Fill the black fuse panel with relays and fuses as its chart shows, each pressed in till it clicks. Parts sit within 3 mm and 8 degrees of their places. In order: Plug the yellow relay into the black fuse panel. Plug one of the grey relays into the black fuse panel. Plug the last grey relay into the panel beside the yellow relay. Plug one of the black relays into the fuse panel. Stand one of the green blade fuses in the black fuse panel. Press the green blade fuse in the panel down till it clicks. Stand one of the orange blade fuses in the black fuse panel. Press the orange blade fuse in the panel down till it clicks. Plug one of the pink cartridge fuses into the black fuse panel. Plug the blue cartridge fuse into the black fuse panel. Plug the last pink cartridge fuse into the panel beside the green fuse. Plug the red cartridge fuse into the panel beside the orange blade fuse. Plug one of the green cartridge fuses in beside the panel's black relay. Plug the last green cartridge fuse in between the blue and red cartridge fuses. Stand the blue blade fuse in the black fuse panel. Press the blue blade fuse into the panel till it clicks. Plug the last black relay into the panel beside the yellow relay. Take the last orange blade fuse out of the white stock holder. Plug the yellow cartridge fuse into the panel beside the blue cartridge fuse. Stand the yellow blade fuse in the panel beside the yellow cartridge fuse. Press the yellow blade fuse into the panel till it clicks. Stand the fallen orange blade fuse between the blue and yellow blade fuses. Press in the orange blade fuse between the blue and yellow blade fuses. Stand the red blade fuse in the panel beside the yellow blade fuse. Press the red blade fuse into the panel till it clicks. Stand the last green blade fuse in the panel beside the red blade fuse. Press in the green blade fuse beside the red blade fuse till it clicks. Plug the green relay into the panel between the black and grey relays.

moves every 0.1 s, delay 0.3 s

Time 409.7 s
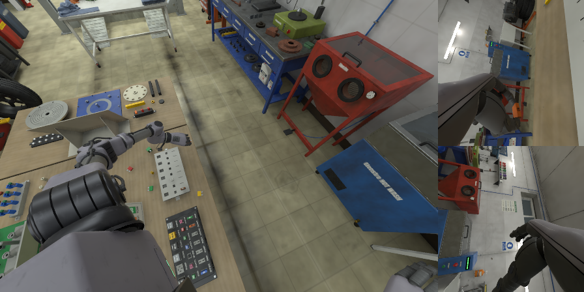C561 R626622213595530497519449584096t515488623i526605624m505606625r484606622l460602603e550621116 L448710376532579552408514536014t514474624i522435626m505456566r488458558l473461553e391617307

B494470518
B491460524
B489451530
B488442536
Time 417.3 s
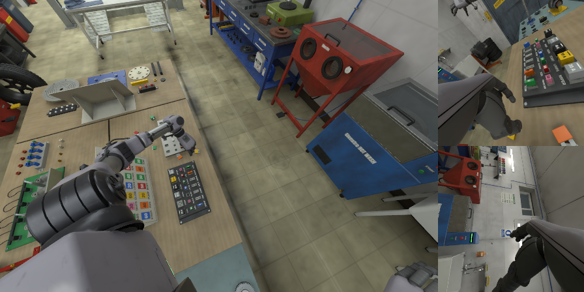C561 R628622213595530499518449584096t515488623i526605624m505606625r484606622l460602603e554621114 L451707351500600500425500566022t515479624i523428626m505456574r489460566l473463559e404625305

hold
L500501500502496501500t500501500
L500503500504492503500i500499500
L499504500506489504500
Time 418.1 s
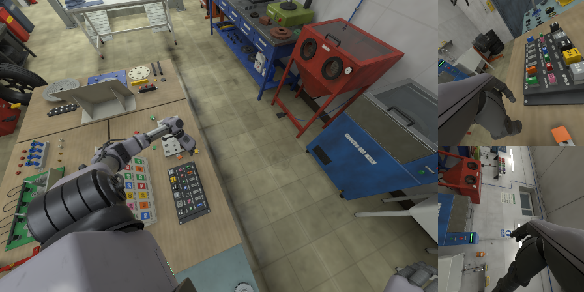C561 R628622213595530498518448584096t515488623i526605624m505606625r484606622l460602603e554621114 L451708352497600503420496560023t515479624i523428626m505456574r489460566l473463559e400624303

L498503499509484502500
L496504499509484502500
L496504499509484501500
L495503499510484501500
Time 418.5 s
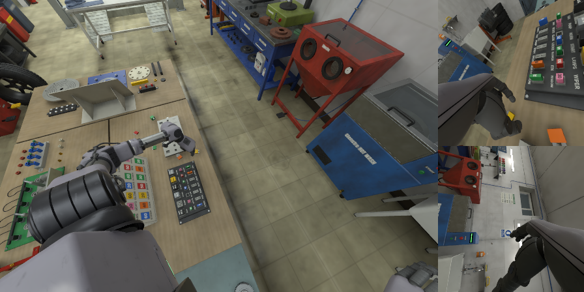C561 R628622213595530498518448584096t515488623i526605624m505606625r484606622l460602603e554621114 L450710352488598515408483536023t515480624i523427626m505456574r489460566l473463559e393622298

L494502498510484500500
L494502498509484499500
L493501499509484499500
L492501499510484499500
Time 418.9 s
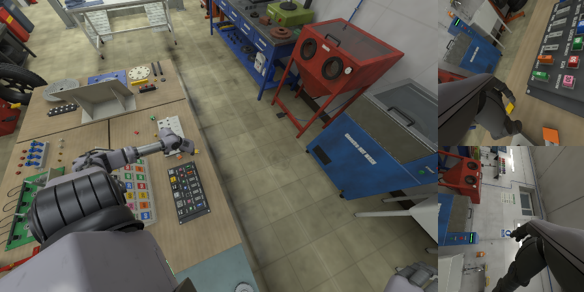C561 R628622213595530498518448584096t515488623i526605624m505606625r484606622l460602603e554621114 L448711352481595524403478511023t515480624i523427626m505456574r489460566l473463559e388622291

L492501498510484499500
L492501498510483498500
L492501498509484498500
L491501499510484498500
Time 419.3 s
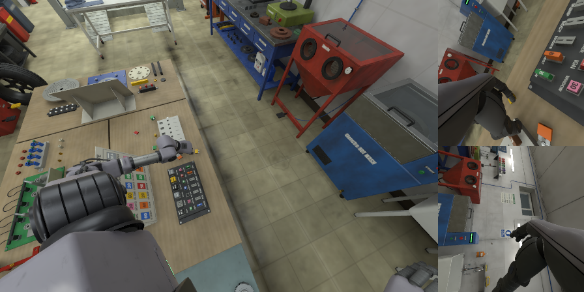C561 R628622213595530498518448584096t515488623i526605624m505606625r484606622l460602603e554621114 L445711352476592531403479485023t515480624i523427626m505456574r489460566l473463559e385624283

L490502499510484498500
L491502498510484497500
L491502498510484497500
L491502498511485497500
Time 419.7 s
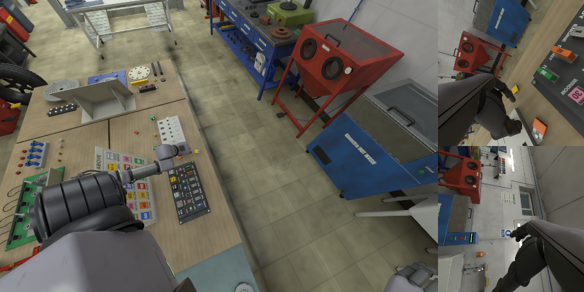C561 R628622213595530498518448584096t515488623i526605624m505606625r484606622l460602603e554621114 L441711352470588537409486460023t515480624i523427626m505456574r489460566l473463559e384628273

L491502499511485497500
L491502498511486496500
L491502499510487496500
L492502499509490496500
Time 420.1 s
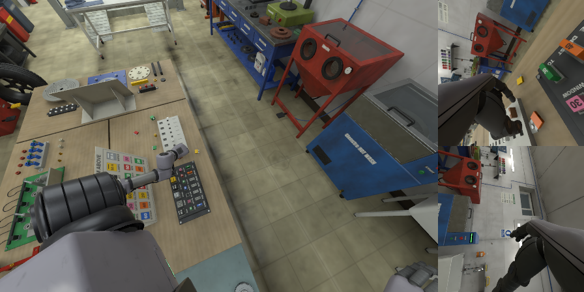C561 R628622213595530498518448584096t515488623i526605624m505606625r484606622l460602603e554621114 L437712351465584541420496439023t515480624i523427626m505456574r489460566l473463559e386631266

L495501499507493497500
L498501499
hold
L500500501500500500500
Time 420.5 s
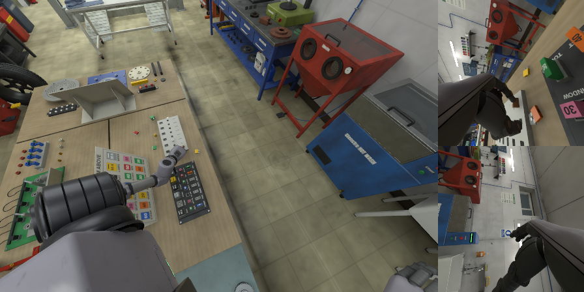C561 R628622213595530498518449584096t515488623i526605624m505606625r484606622l460602603e554621114 L434712350461580546433510426023t515480624i523427626m505456574r489460566l473463559e388633262

hold
hold
hold
hold
L500509499500499500500
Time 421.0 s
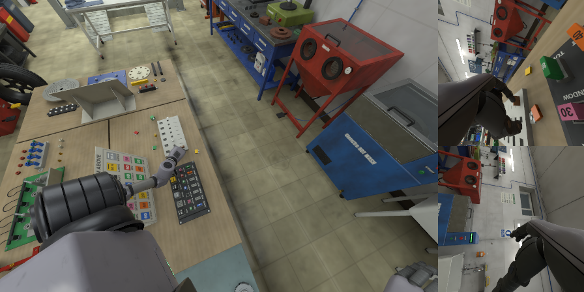C561 R628622213595530498518448584096t515488623i526605624m505606625r484606622l460602603e554621114 L433713350461579548436513425023t515480624i523427626m505456574r489460566l473463559e388634261

L499518499500498500500
L499524498
L499523499
L500519500
L500514500
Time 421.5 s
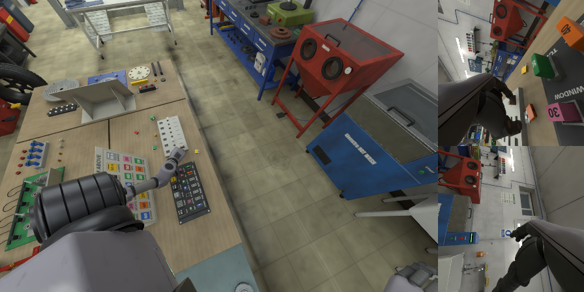C561 R628622213595530498518449584096t515488623i526605624m505606625r484606622l460602603e554621114 L433718350460579547437513424023t515480624i523427626m505456574r489460566l473463559e390636261

L500509500
L500505500
hold
L499502500
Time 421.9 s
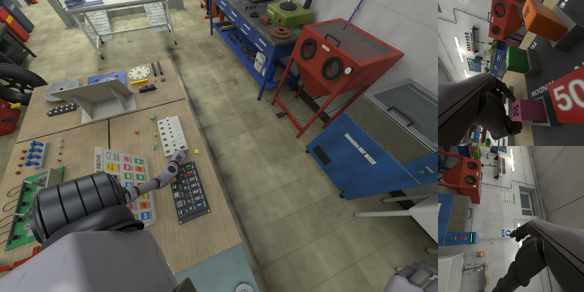C561 R628622213595530498518448584096t515488623i526605624m505606625r484606622l460602603e554621114 L433725350460579547437513424023t515480624i523427626m505456574r489460566l473463559e395639261

Lt503501501
Lt503499501i500502500
Lt502496500i499505500
Lt502495500
Lt502495500i499505500
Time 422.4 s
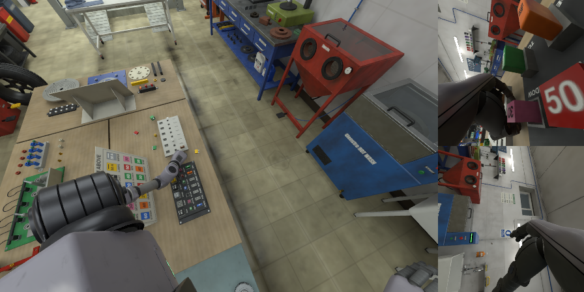C561 R628622213595530498518448584096t515488623i526605624m505606625r484606622l460602603e554621114 L433726350459579547437513424023t513480624i523427626m505456574r489460566l473463559e396640261

Lt502495500i499506500
Lt502495500
Lt502495500i499507500
Lt502499500i500503499
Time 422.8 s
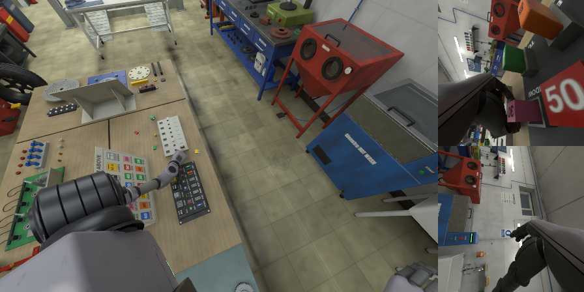C561 R628622213595530498518448584096t515488623i526605624m505606625r484606622l460602603e554621114 L433726350460579547437513424019t513477624i522431626m505456574r489460566l473463559e396639261

Lt502495499i500507498m500500499r500500499
Lt502491498i499511496m500500497r500500497l500500498
Lt502489497i499514496
L499500499i499513496m500500497r500500497l500500497
L499497499t502489497m500500497r500500497
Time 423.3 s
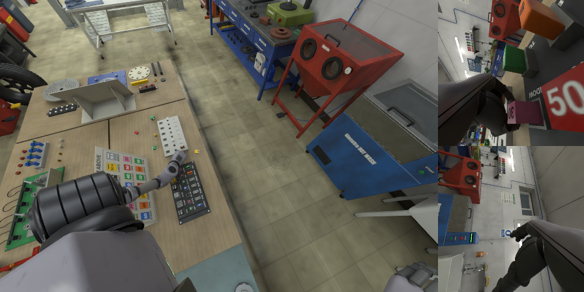C561 R628622213595530498518448584096t515488623i526605624m505606625r484606622l460602603e554621114 L433725350460579547437514424014t514474624i522434626m505456574r489460566l473463559e396639262

L499493499t502490498i499511497m500500497r500500497l500500498
L500488501t502494499i500507498m500500497r500500497l500500498
L500484501t502495499i500506498m500500497r500499498l500500498
L500481500i500506499l500499499
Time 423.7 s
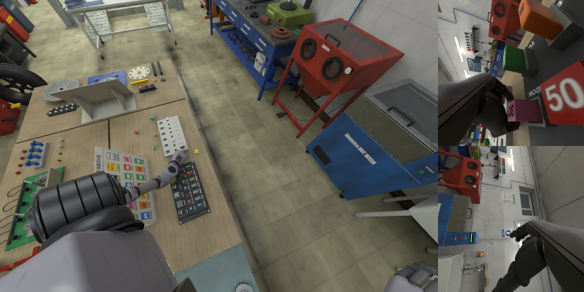C561 R628622213595530498518449584096t515488623i526605624m505606625r484606622l460602603e554621114 L433725350460579547437513424013t513474624i522436626m505456570r489460562l473463556e395639261

L500481499r500499500
L500484500t501494499r500499500l500499500
L500490500
hold
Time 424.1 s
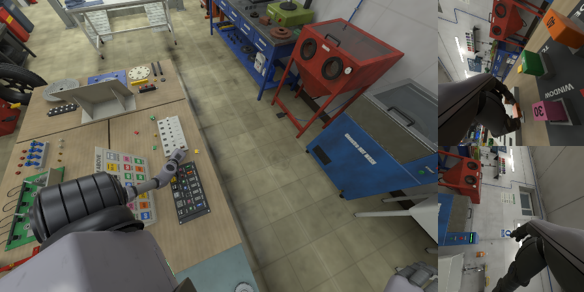C561 R628622213595530498518448584096t515488623i526605624m505606625r484606622l460602603e554621114 L433719350460579547437513424014t514475624i522435626m505456566r488459559l473462554e392637261

hold
hold
L503496496497501497500t501492499i500507498m500500501
L507491490493502494500t501488497i499511496m500500499r500500499l500499499
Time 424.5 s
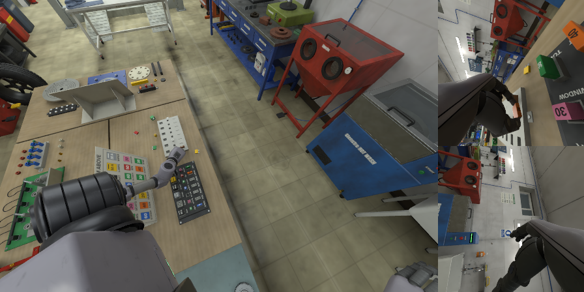C561 R628622213595530498518449584096t515488623i526605624m505606625r484606622l460602603e554621114 L433714350460579547437513424014t514475624i522435626m505456566r488458559l473461554e389635261

L509486485489504492500t501487497i499512496m500499498r500499498l500499498
L512484481487504490500t502486497i499512496
L514483479485505489500m500499498r500499498l500499498
L515483478485505490500
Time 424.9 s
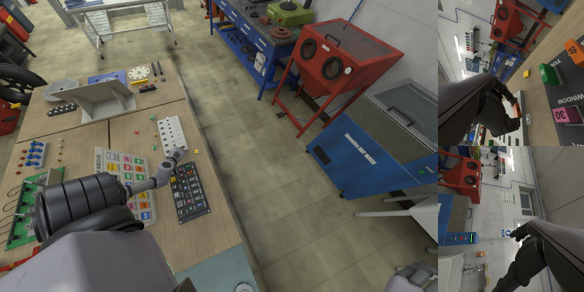C561 R628622213595530498518448584096t515488623i526605624m505606625r484606622l460602603e554621114 L435712347465584542436512424013t513474624i522436626m505456566r488458558l472461553e387633260

L515484479484505490500
L515486478483505491500t503487497m500500499
L516487477483505491500t503486497i499514496
L516489476483504492500t504483496i499516495
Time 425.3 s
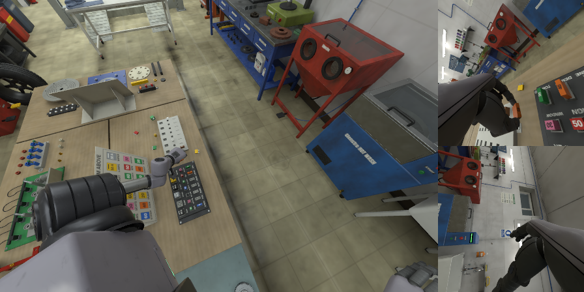C561 R628622213595530498518448584096t515488623i526605624m505606625r484606622l460602603e554621114 L441705338481595526432506427013t512474624i522436626m505455564r488457556l472460551e378625262

L517491475483504492500t504481495i499519494
L516494475483504492500t504478493i498521492
L516496475482504491500t504476492i498523490
L515498474482504491500t505474491i498525489
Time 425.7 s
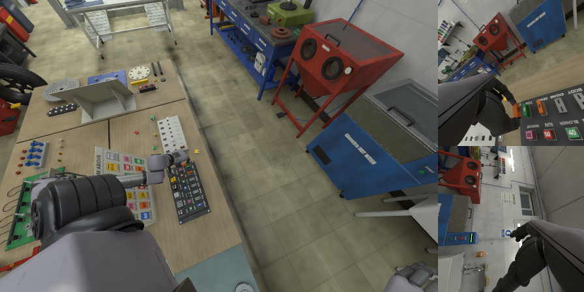C561 R628622213595530498518449584096t515488623i526605624m505606625r484606622l460602603e554621114 L449701327495600503428498431013t513473624i522436626m505455563r488457556l472460551e373616269

L515499474483504492500i499516493
L514500473483503492500t503488496i499511495
L511500479485503493500t501509504i501490505m500502512r500503510l501503509
L505500490t501505504i500493505
